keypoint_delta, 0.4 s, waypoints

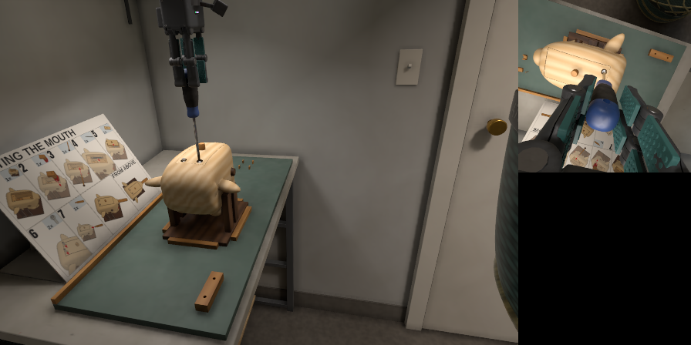R -146 102 712, 0 100 0, -24 0 -97, 31. Base. Camera 1329, -2 42 91, 100 4 0

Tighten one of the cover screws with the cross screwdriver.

R500508499494499471506499532 B500500500
